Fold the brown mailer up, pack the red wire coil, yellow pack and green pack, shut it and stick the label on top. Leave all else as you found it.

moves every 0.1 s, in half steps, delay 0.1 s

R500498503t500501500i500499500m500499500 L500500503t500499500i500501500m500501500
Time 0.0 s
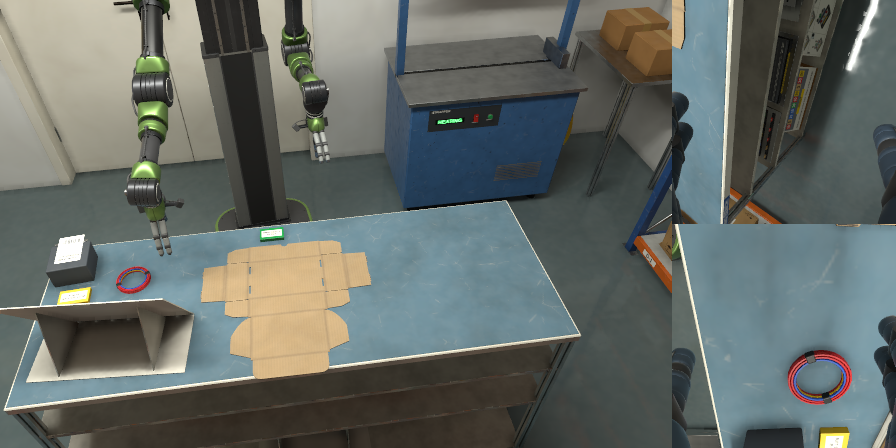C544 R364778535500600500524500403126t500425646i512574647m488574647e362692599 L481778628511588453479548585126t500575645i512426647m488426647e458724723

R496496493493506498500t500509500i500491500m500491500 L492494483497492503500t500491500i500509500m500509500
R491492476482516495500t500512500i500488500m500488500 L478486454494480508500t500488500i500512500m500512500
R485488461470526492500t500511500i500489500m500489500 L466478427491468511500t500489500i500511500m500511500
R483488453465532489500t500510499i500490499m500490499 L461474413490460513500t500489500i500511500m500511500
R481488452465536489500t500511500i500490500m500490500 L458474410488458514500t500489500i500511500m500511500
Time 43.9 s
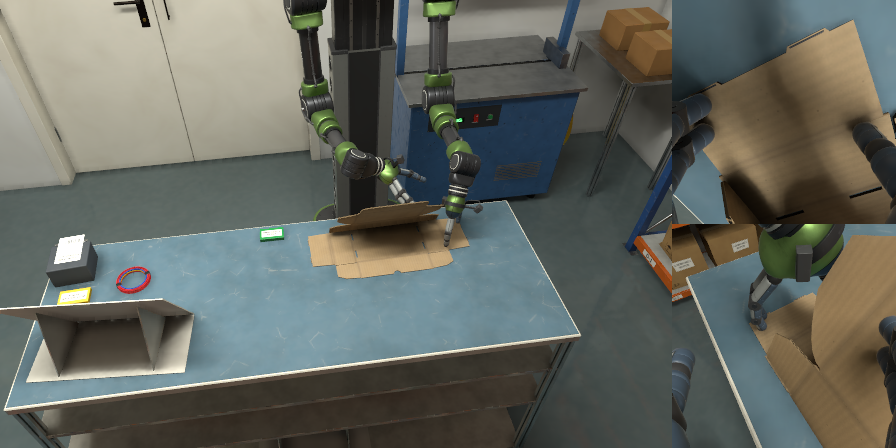C544 R561779576579552469463500407126t500425646i512574647m488575646e479746660 L589807561500600501462501407100t500559646i512442646m488442646e586743662

R498518449538516502500m500501499
R499514467525510501500
Rm500501499
Lm500505502
hold
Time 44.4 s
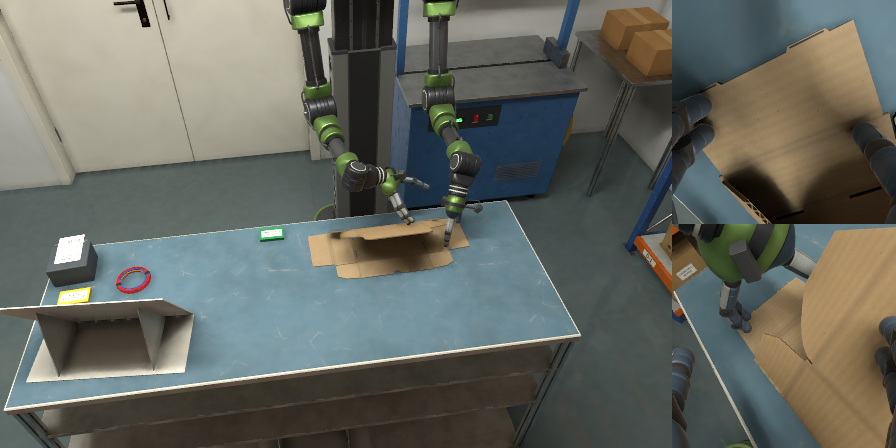C544 R560782568577559474456519413126t500425646i512574647m488574647e482743648 L589807561500600500462500407100t500559646i512442646m488442646e586743662

hold
R470492501507514502500t500508500i500491500m500492500 Li500505501
R441482502514528500500t500512500i500488500m500488500 Lt500499499i500504501
R414474502520540500500t500511500i500488500m500489500 Lt500499500i500503501m500502501
R402470505523544500500t500511499i500489499m500490499 Lt500496500i500504500m500504500
R398470506521544502500t500511500i500489500m500490500 Lt500494501i500505500m500505500
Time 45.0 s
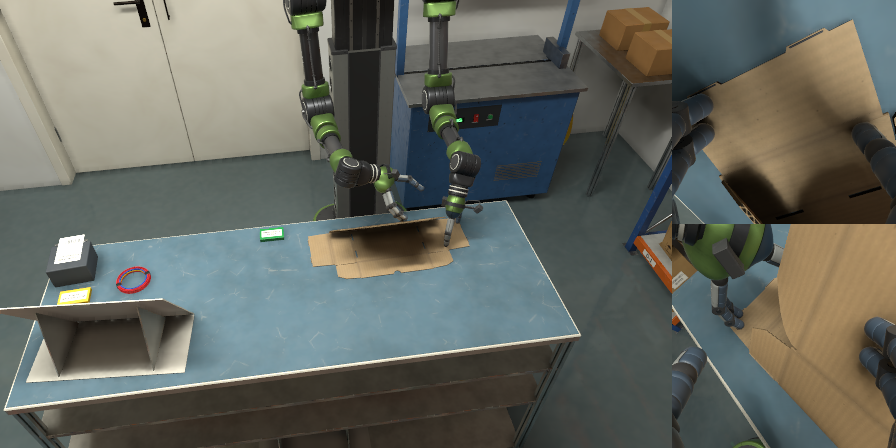C544 R553780568573561469445524420109t500436646i512563647m488561647e479745654 L589807561500600501462501407099t500559645i512443647m488442647e586743662

R392472509520544503500t500511500i500489500m500490500 Lt500495500i500504500m500504500
R387474512520544506500t500512500i500488499m500489500 Lt500496501i500503501
R379476516520546506500t500511498i500488495m500489497 Lt500498501i500502501m500503501
R375478517521544508500t500511494i500488490m500489493 Lt500500501
R372480517522544509500t500512488i500487485m500488487 Lm500502500
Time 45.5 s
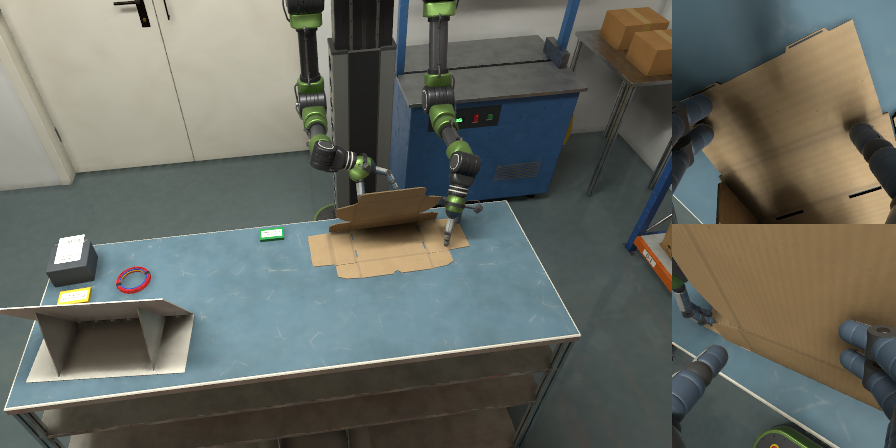C544 R530775569559568458423532445076t500452645i512544645m488546646e474747669 L589807561500600500462500407098t500557646i512442646m488441646e586743662

R371484516527542510500t500513485i500489488m500488486 Lt500501500i500501501
R368488513529540511500t500511489i500490493m500489490
R367494511531538512500t500511494i500492498m500490495
R368496507532536513500t500509499i500495500m500492499
R370500503535534513500t500506500i500497500 Li500501500
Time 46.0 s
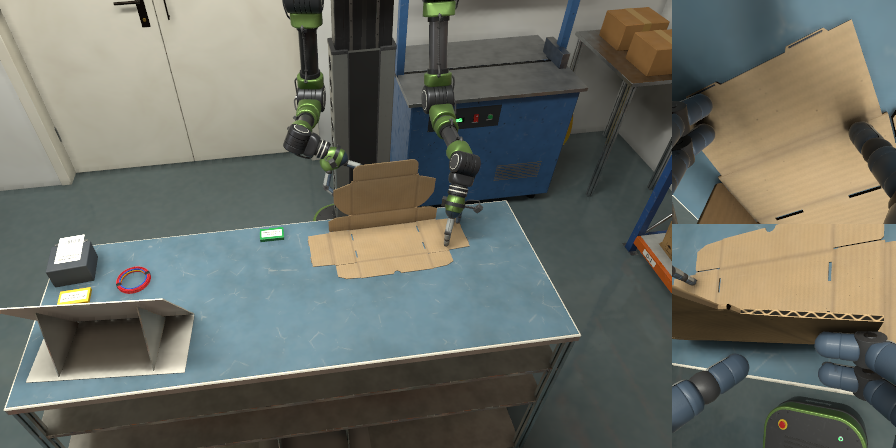C544 R503772572542579456409535476040t500470630i512526631m488528631e474748677 L589807561500600500462500407097t500557646i512442646m488442646e586743662

R373502494536532515500t500502499i500498499m500498499
R374504490536532515500t500501500i500499500m500499500
R381504486538530516500 Lm500500501
R413504470535532516500 L500508506t500502500
R450504454534532518500 L500506506
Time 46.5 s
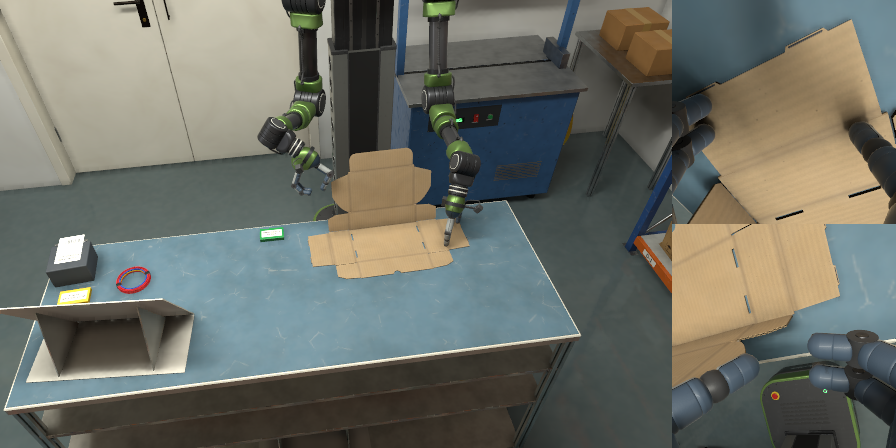C544 R477773572526592470404529505030t500476630i512523630m488523631e472748669 L589807561500600500462500407097t500557646i512442646m488442646e586743662

R486506442531534518500 L500502506
R506506436529534519500 L501500504
R525508440528534518500 L501498504
R542510443528534520500 L501494504
R566514450528534520500 L501492504
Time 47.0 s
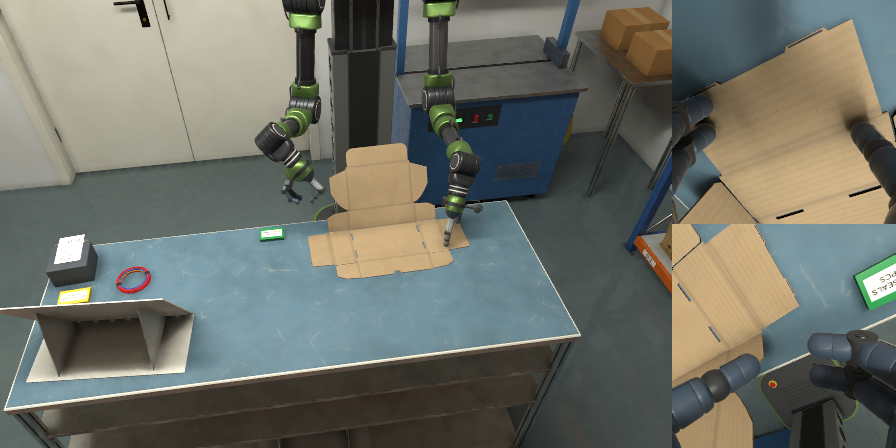C544 R471775561510599488406513533030t500476630i512523631m488523631e469746655 L589807561500600500462500408098t500558646i512443646m488443647e586744663

R584518458529532522500 L500490503i500499500
R601524470529532522500 L500490503
R612530478529530522500 L500490503
R618532487528530523500 L500490503
R619530494525530526500 L500490503
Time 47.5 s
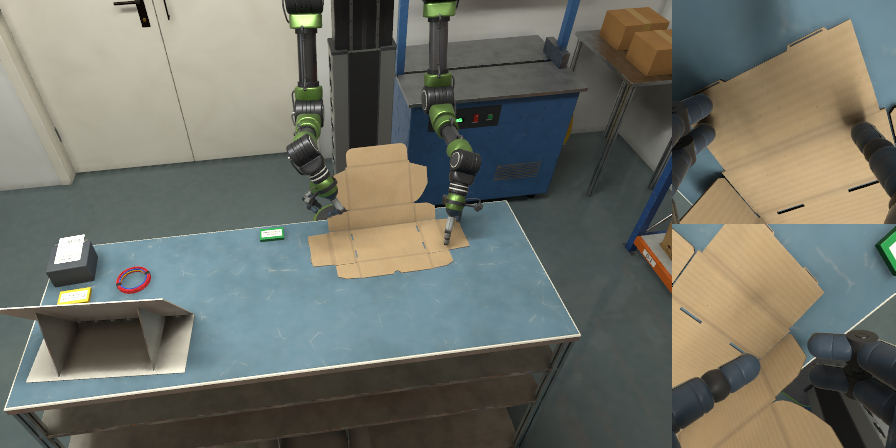C544 R487779553494599509416490554030t500476630i512523631m488523631e474742642 L589805561500600500462500408099t500558646i512442646m488442647e586744663

R615524498522528529500 L500490503
R608518499519528532500 L500488503
R602514499516526534500 L499488501
R592510501515524533500 L500490500
R565506501509518524500 L500492500
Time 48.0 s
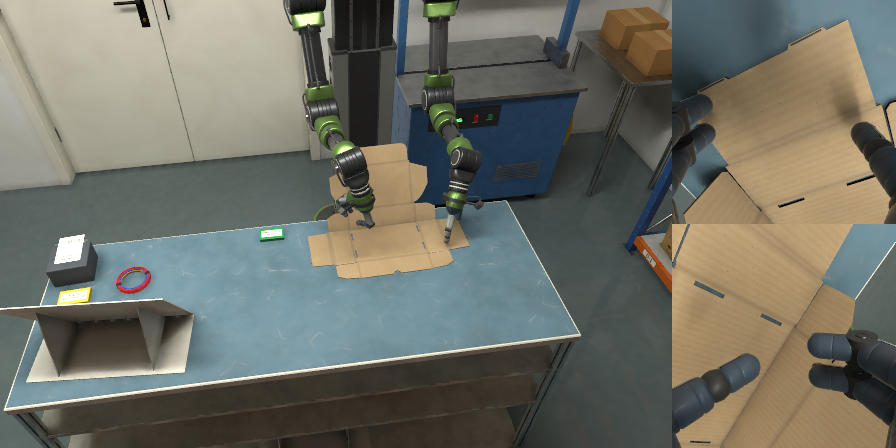C544 R510784552478593529433464565030t500476630i512523631m488523631e486736631 L589803561500600500462500408099t500558646i512442646m488442647e586744664

R535502502
hold
hold
hold
hold
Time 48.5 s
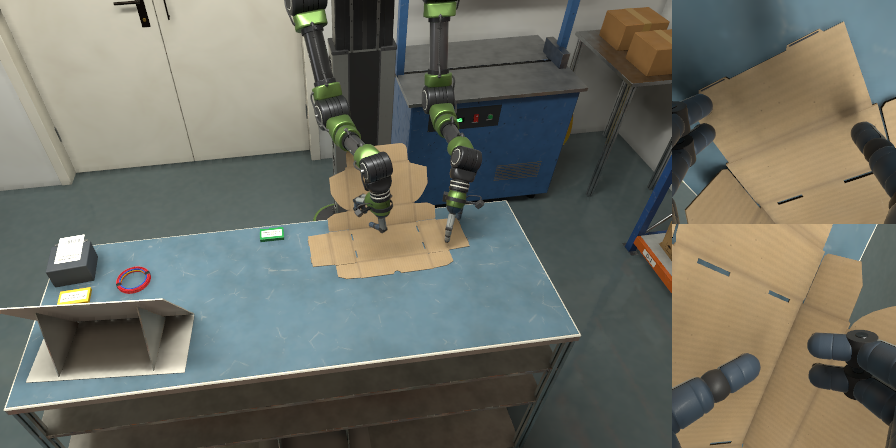C544 R518785552471589535443455568030t500476630i512523631m488523631e493732626 L589802561500600500462500408099t500558646i512442646m488442647e586744664

hold
hold
R499490501e502488496 L499490501e500490497
R499478501e502476496 L499478501e500478497
R499470501e502468496 L499470501e500470497
R500476503e502474496 L500476503e500476497
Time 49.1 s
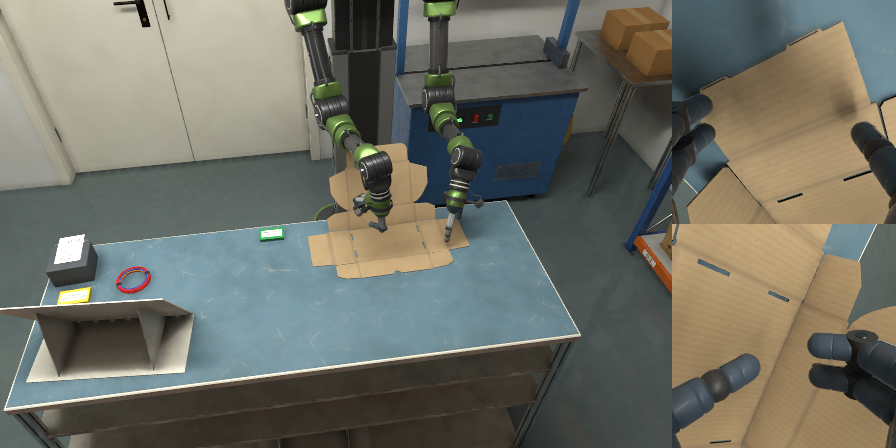C544 R518784552471589535443455568030t500476630i512523631m488523631e493731626 L589801561500600500462500408099t500558646i512442646m488442647e586743664

hold
L500496503
R499498501
hold
hold
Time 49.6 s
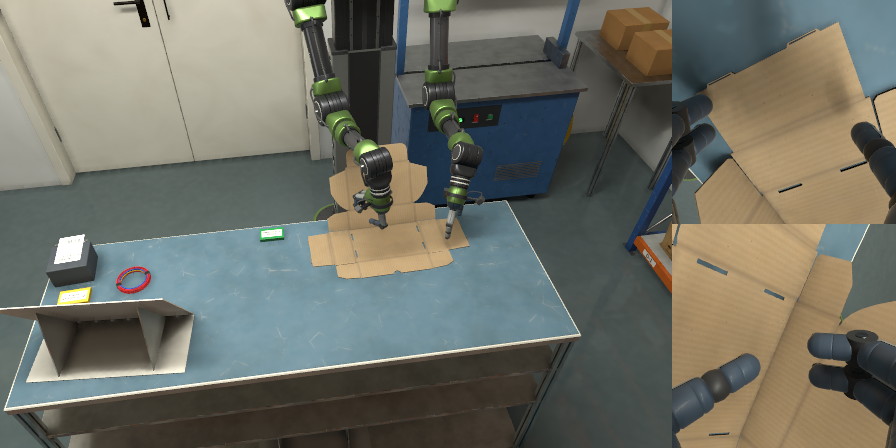C544 R518781552471589534443455568030t500476630i512523631m488523631e493728626 L589799561500600500462500408099t500558646i512442646m488442647e586740664

hold
B501500500
B508497500
B520494500
B533490501
B542487501
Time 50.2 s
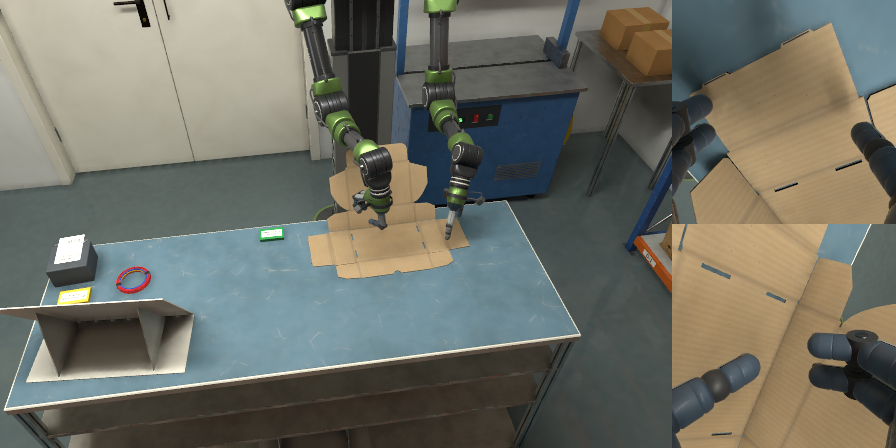C544 R518780550471589534443455569030t500476630i512523631m488523631e492728622 L589798559500600499462499408099t500558646i512442646m488442647e585740660

B548484501
B549484500
B545486500
B538488500
B527492501
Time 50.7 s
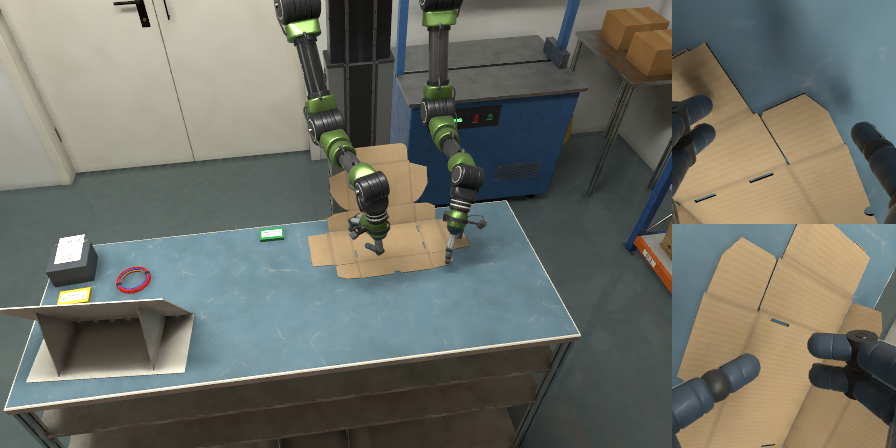C544 R513782524471589535443455568030t500476630i512523631m488523631e488728598 L585799533500600500462500407099t500558646i512442646m488442647e581740636

B515495500
hold
hold
hold
hold
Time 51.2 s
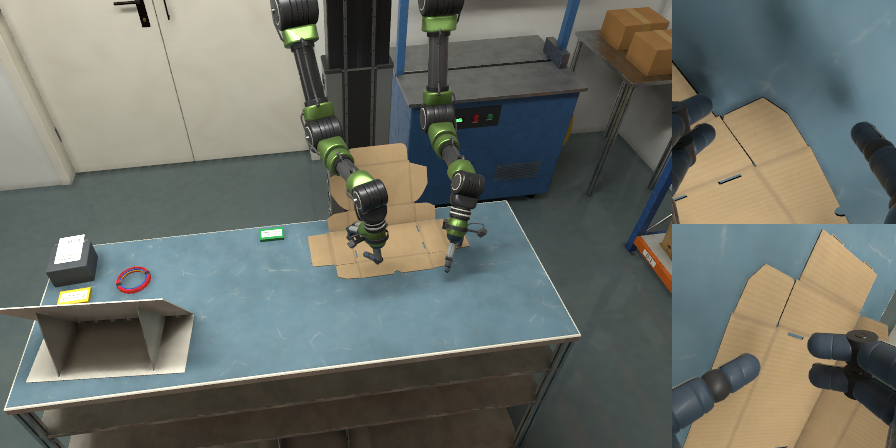C544 R512781517471589534443455568030t500476630i512523631m488523631e487728591 L583799526500600500462500407099t500558646i512442646m488442647e580740629

hold
hold
hold
hold
R500498506 L496498507500502500500t500502499i500498500m500498499
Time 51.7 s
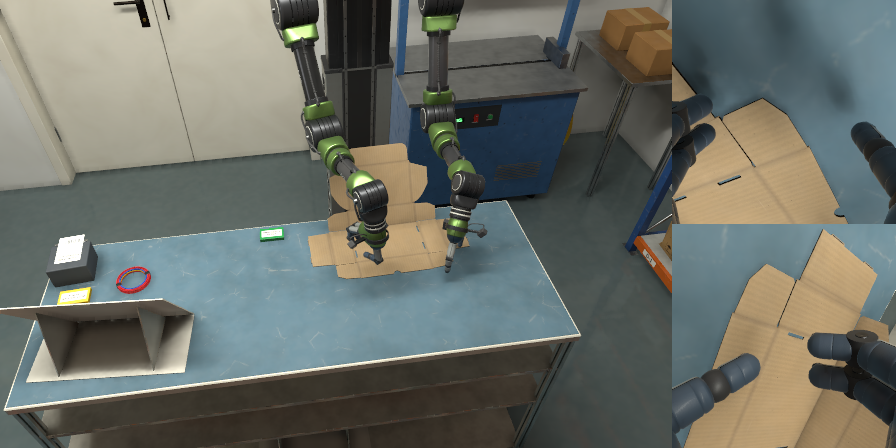C544 R512781517471589535443455568030t500476630i512523631m488523631e487728591 L584799526500600500462500407099t500558646i512442646m488442647e580740628

R506508503 L480500519500516500500t500510499i500490500m500490499
R511522503 L461504535500532500500t500513500i500488501m500487500
R516532502 L447506548500546500500t500511501i500489501
R517534503 L442506555500550500500t500509500i500492500m500492500
R518534505 L439506558500552500500m500496500
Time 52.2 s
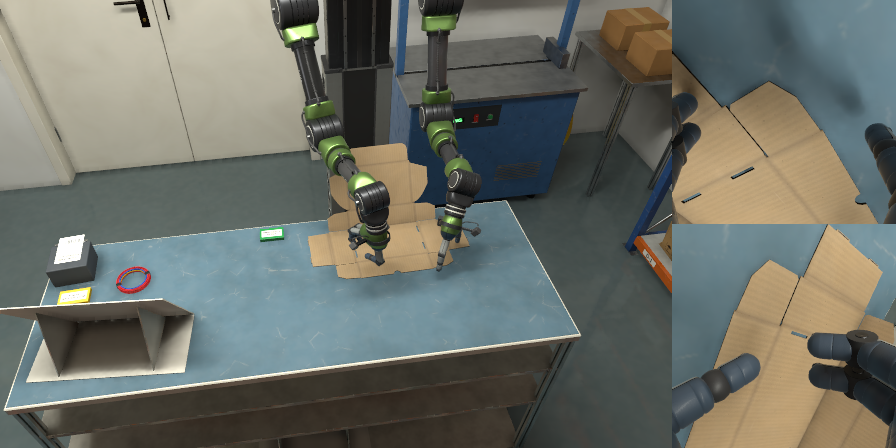C544 R514784517471589535443455568030t500476630i512523631m488523631e487728590 L579799530500600500450500413123t500570646i512430647m488430647e579741632

R520534506 L439506558500552500500
R518534505 L439508558500552500500
R518534505 L441508557500552500500
R518534502 L439508555500552500500
R520534503 L439508555501552501500
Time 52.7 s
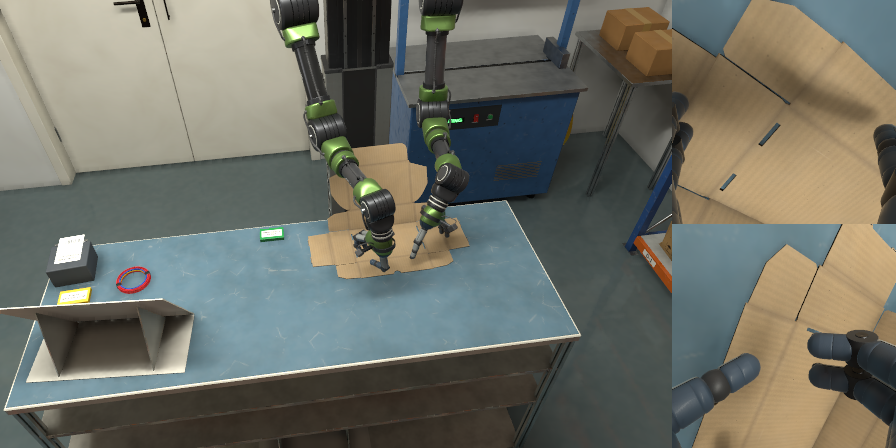C544 R518791518471589535443455568030t500476630i512523631m488523631e489727590 L567801542500600499422500437126t500575645i512426647m488426646e577742640

R520534503 L438508557501552501500
R518534505500498500500 L438506557501552501500
R518536505 L439506558500552500500
R518534505 L444508554500550500500
R514530503 L460512539500536500500
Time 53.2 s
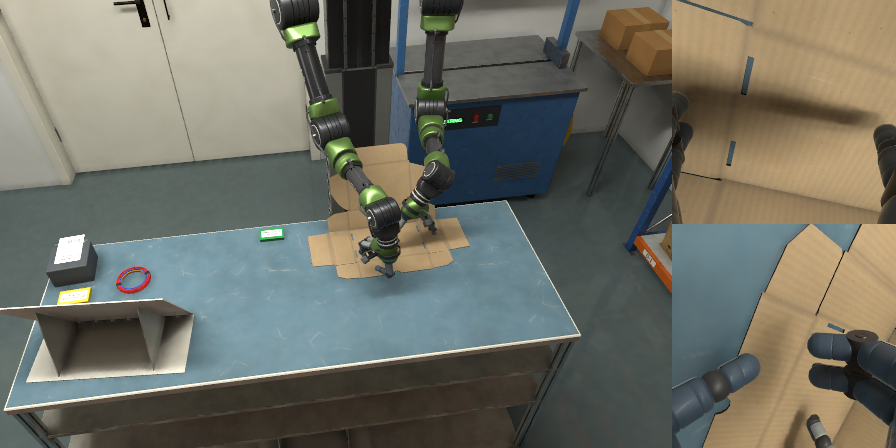C544 R522799518470589535442454568030t500476630i512523631m488523631e492724588 L555803553500600500405500470126t500575645i512426647m488426646e576743645

R510524504 L477518522
R504518504 L491520508501508501500
R501514504 L497522503
R500512503 L499522501
R500510503 L500522503
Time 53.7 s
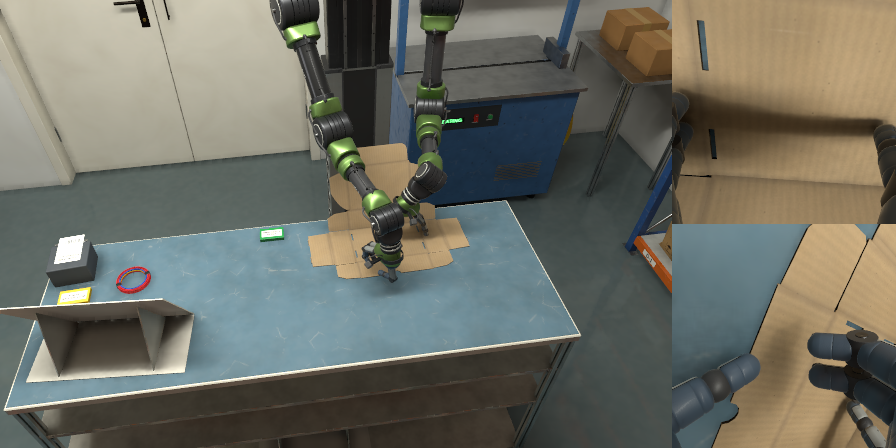C544 R524804518470589535442454568030t500476630i512523631m488523631e494723586 L549806558500600500401500486126t500575645i512426647m488426646e576743646

R500510503 L500524503
R500510503 L500526503
L501526501t500499500
L503526503i500502501
hold
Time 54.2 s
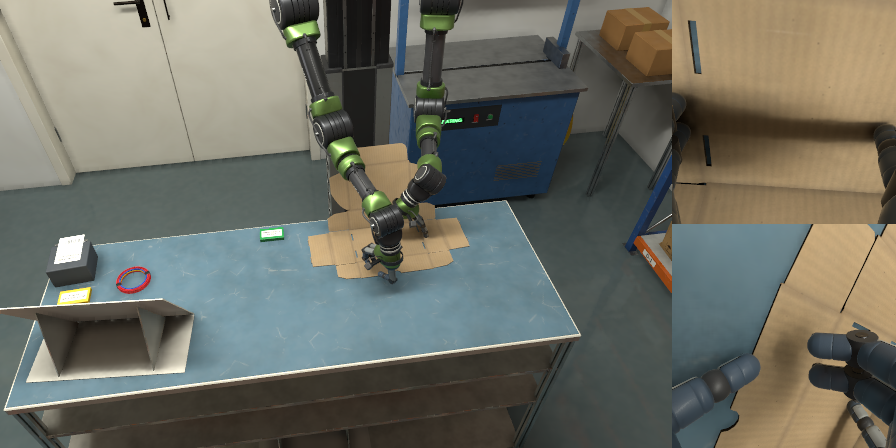C544 R524806519470589534442455568030t500476630i512523631m488523631e494722585 L549808557500600499401500486126t500575645i512424646m488424646e576743645

Li500503501m500503501
R500500500 Lt500499501m500503502
Li500504502m500504502
R500504500
R500510500 Li500505502m500504502
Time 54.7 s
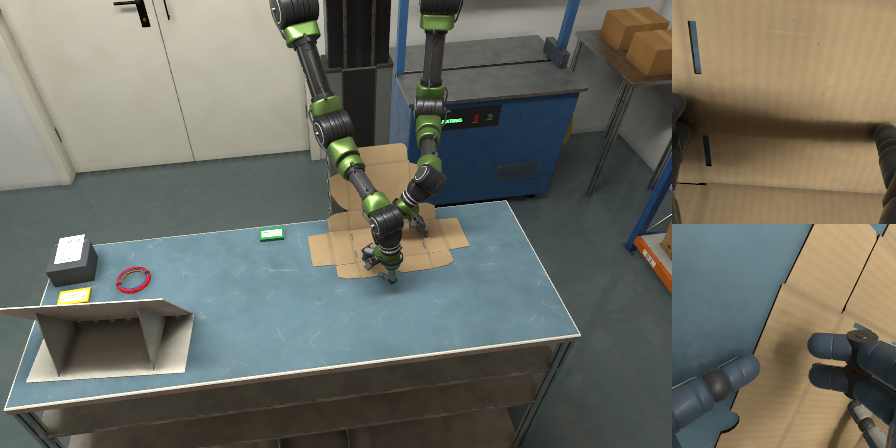C544 R524806519470589534442455568030t500476630i512523631m488523631e494722585 L549808557500600500401500485126t500576645i512424646m488424646e576743645

R501516499 Lm500505502
R501518499 Lt500498501
R501516501 Li500505502
R501510507 Lm500505502
R497506514t500499500 Li500506502
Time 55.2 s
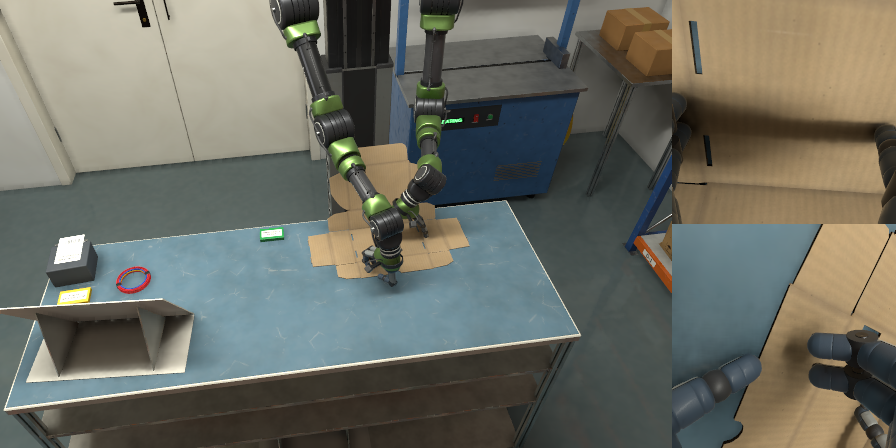C544 R524809519470589534442455568029t500477629i512523631m488523631e495720584 L549808557500600500401500485126t500576645i512425646m488425646e576743645

R497504520 Lm500506502
R495504524t500498501 Lm500506503
R497506528 Lt500497501i500506503
R497508528 Lm500507503
Rt500503500 Li500507503
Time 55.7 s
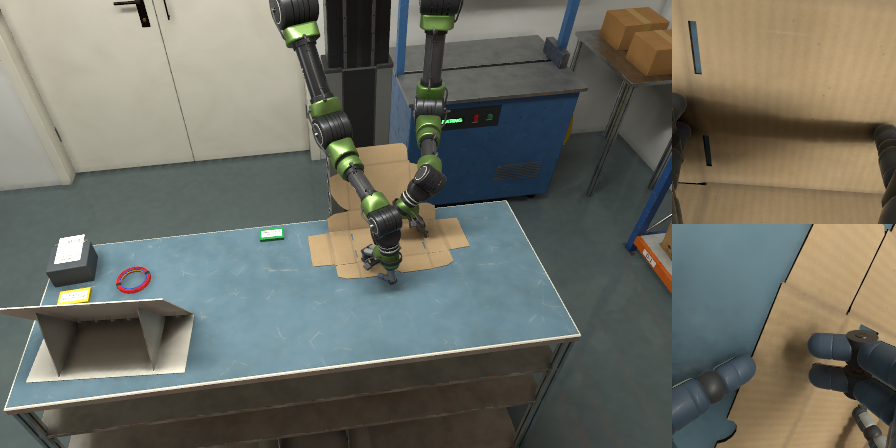C544 R523808520471590533442456569033t500473630i512523631m488523631e493724587 L549808557500600500401500485126t500576645i512424646m488424646e576743645

hold
Rt500506500 Lt500497502i500508503m500508503
Rt500507500
Rt500508500 Li500508503m500509503
Rt500508499
R501508521t500509499 Li500509503
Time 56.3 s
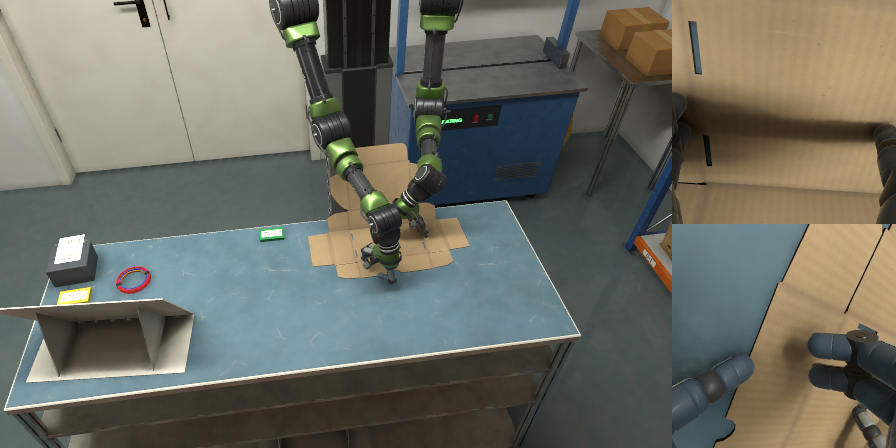C544 R523808521472590532443457570034t500472631i512523631m488523631e493725589 L549808557500600500401500486126t500576646i512425646m488425646e576743645

R501506518t500509498
R501500518t500510498 Lm500509503
R502496517t500511497
R502490517 Lt500496502i500509504m500510504
R502486517t500512496 Lt500495501
R501484518t500513495
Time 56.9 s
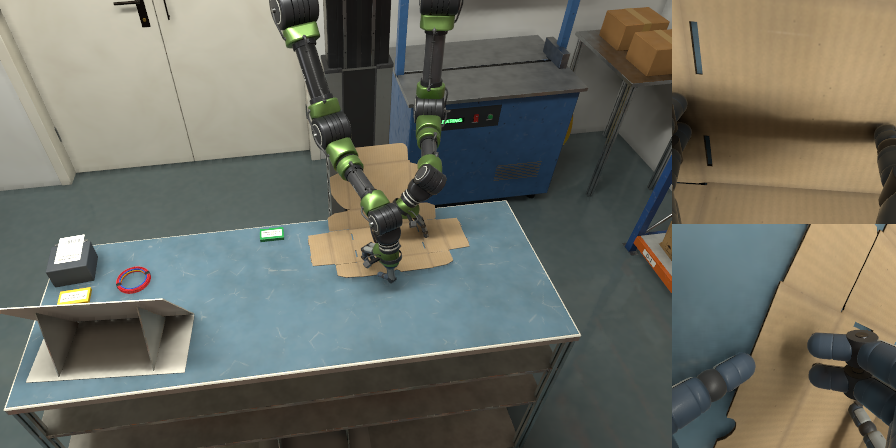C544 R523806521471590533443456569033t500473631i512523631m488523631e493725589 L549808557500600500401500486126t500576646i512425646m488425646e576743645

R500482520 Li500510504
R500480520t500512495 Lm500511504
R500480523
R498478524t500511495 Lt500495502
R498478524 Lt500495503i500511504m500511504
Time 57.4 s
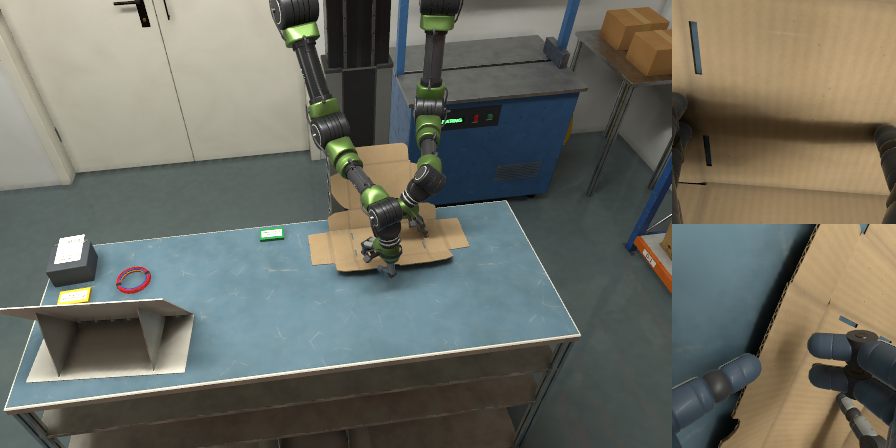C544 R523802522471590533443456569028t500477629i512523631m488523631e492726591 L549808558501600500401501487126t500576645i512425647m488425646e576743645

R498488510t500508497 Li500511503
R502500490t500501500 Lm500511504
R505508468t500493503 Lt500494503m500511504
R505520465t500491503
R503528472
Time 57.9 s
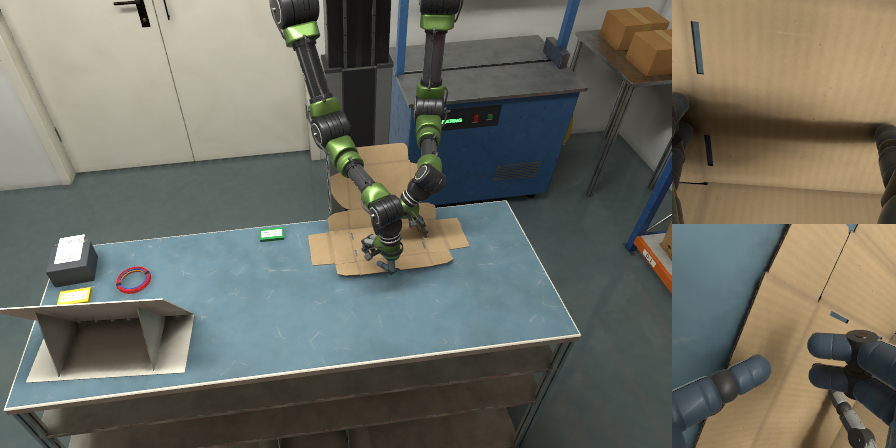C544 R524800522470589534442455568025t500481628i512523631m488523631e492726590 L549808558501600500401501487126t500576645i512426646m488426647e576743645

R503532477t500496501 Lt500493503
R502536484
R502536487
R500528492
Lm500512504
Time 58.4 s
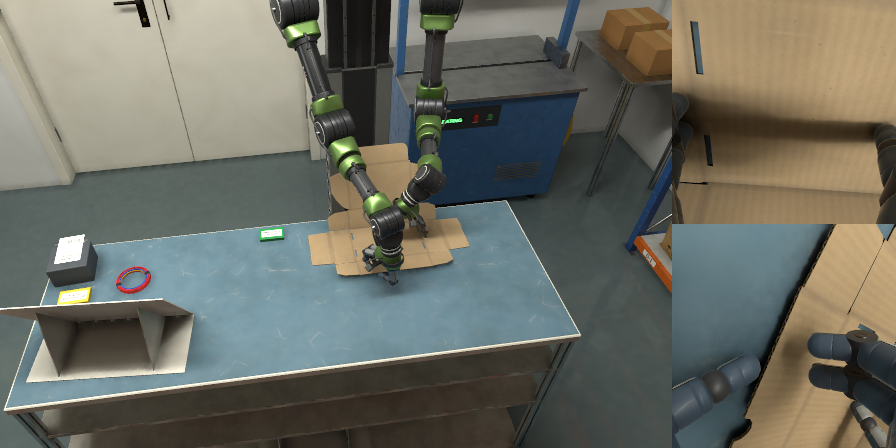C544 R524807518470589535442454568030t500476629i512523631m488523631e495720583 L549808558501600500401501487126t500576645i512426646m488425647e576743645

R500506497
Lt500493502m500512503
Lt500492502i500510504
hold
Lt500492503i500511504m500512504
L501526501
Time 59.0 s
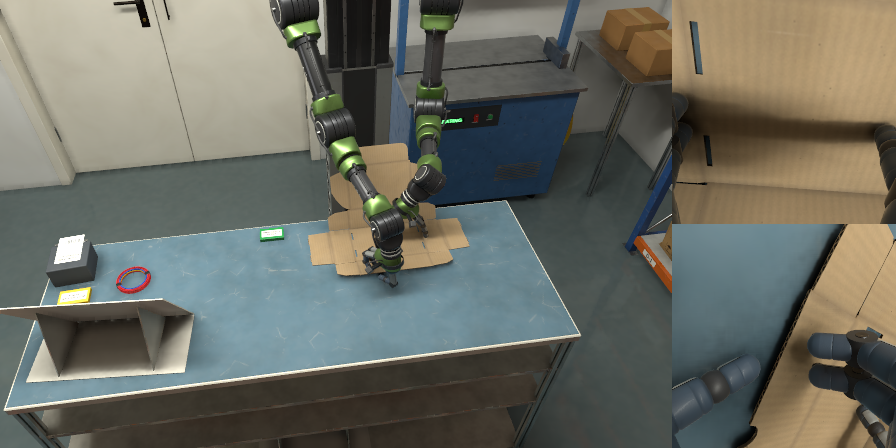C544 R524808517470589534442455568030t500476629i512523631m488523631e495719582 L549808558501600500401501487126t500576645i512425646m488426646e576743645

R500502497
hold
hold
Lt500492504m500513505
hold
Li500512504
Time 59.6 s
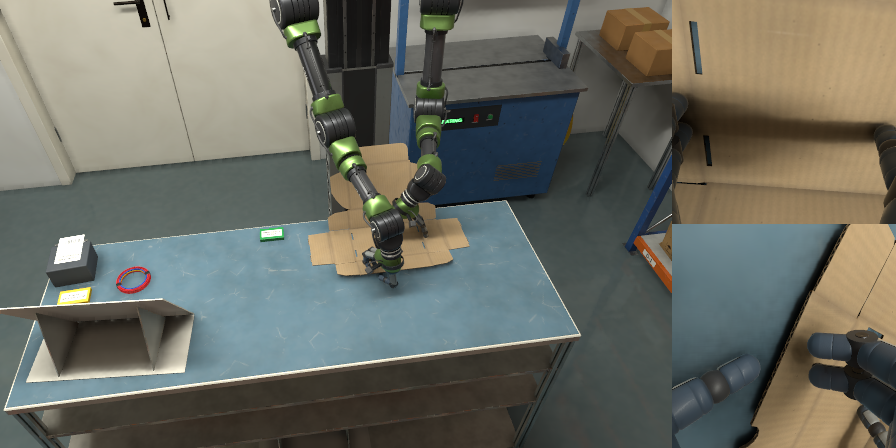C544 R524808517470589534442455568030t500476629i512523631m488523631e496718581 L549808558501600500401501487126t500576645i512425646m488426646e576743645

hold
R499504501
R497506506500502500500
R496508510
R495510513
R497508514500502500500
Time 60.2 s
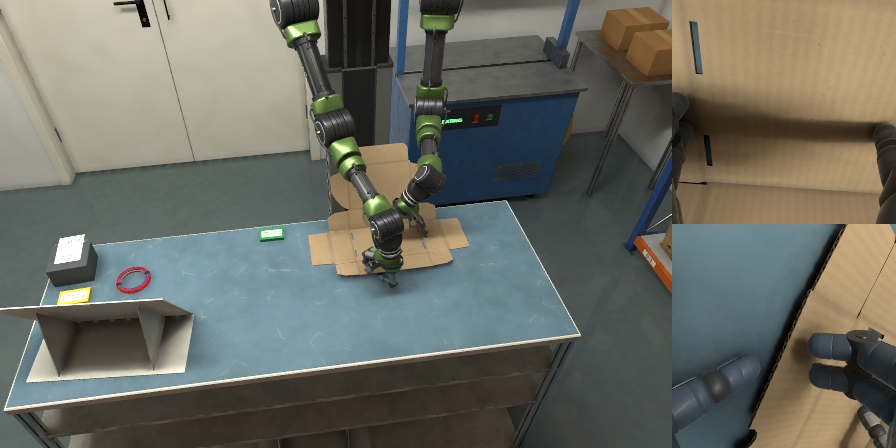C544 R524809518471589534443455568030t500476629i512523631m488523631e495719582 L549808558500600500401500487126t500575646i512426646m488426647e576743645

R497508517
R495506518t500499501
R495504518
R497502517t500498502
R497498517 Lt500491502i500512504
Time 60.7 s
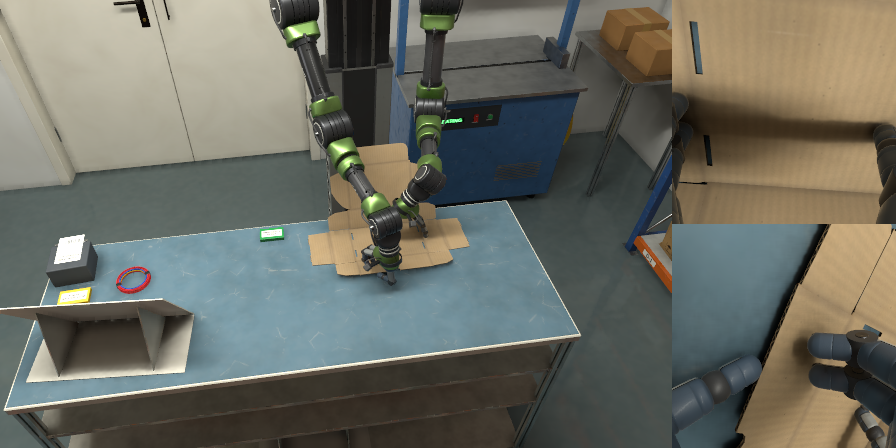C544 R523809520471590534443455569029t500477628i512523631m488523631e494723586 L549808558500600500401500487126t500575646i512426646m488426647e576743645

R498492516
R497486511
R498480507t500500501
R498476504 Lt500491504
R500474506 Lm500514504
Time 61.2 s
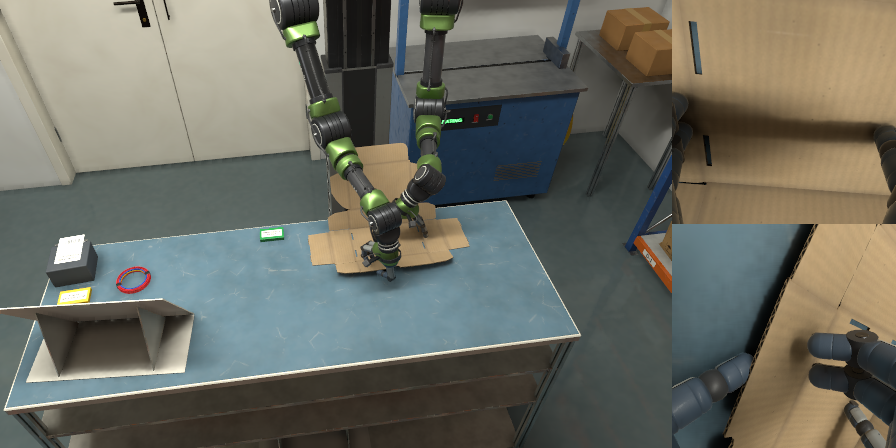C544 R523807523471589535443455569032t500474631i512523631m488523631e492726590 L549808558501600500401501486126t500575645i512426646m488426646e576743645

R498472507t500503499
R498470507t500504498 Li500513504
R498470510 Lt500491504i500513505
R498468513500498497500t500505497 Lm500514505
R497466517497496494500t500506497
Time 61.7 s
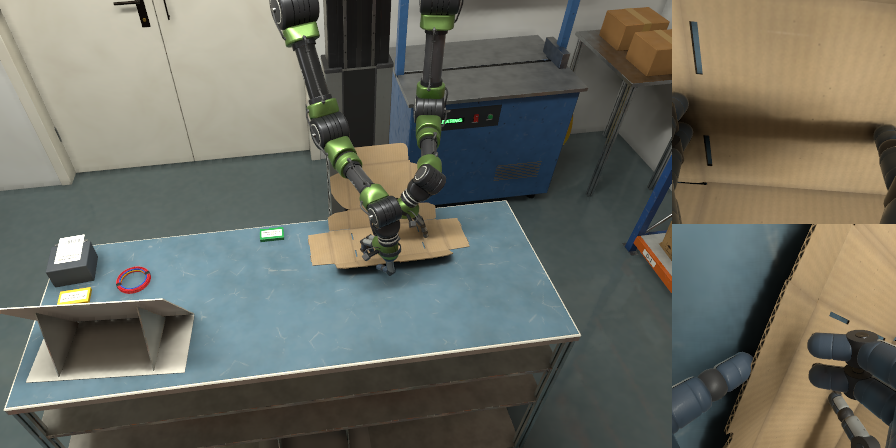C544 R523802525471589535443455569033t500473632i512523631m488523631e491728593 L549808558501600500401501486126t500576645i512426646m488426646e576743645

R494468525496492490500t500506496
R492472535495490489500t500506496 Li500513504
R489478544493488487500
R489486549492488486500t500505497
R489494552492488486500t500504498
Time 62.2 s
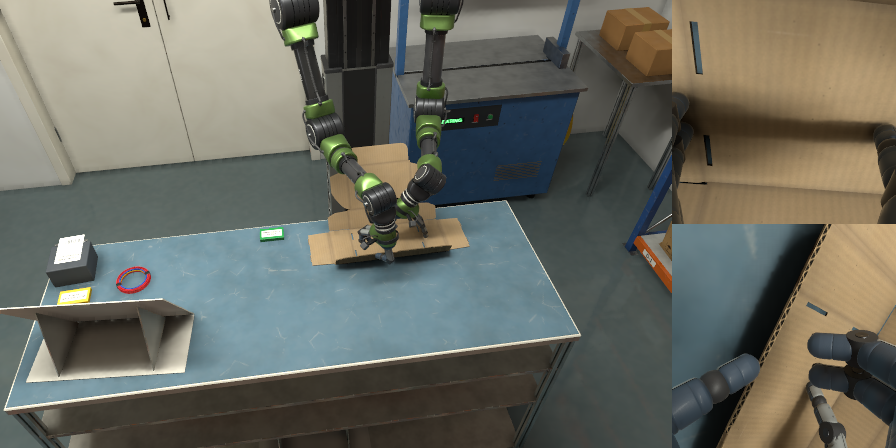C544 R522796530475592530437460567030t500476629i512523631m488523631e487734601 L549808558501600500401501486126t500575645i512426647m488426647e576743645

R489504552492488486500
R490514551490488487500t500503500
R490522548490488487500
R491526545492488489500t500502501 Lt500490504
R489528544496488490500t500500501
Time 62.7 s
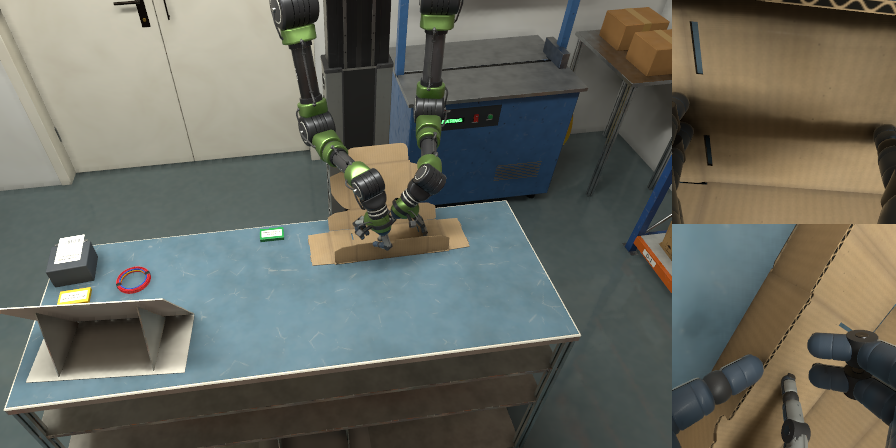C544 R520796539482596521428472564027t500479628i512523631m488523631e480740615 L549808558501600500401501487126t500575645i512426647m488426647e576743645

R491526539500488494500 Li500513503
R492528535t500499501
R494524525501494499500t500499501
Rt500499501
R500502497503502503500 Li500512504
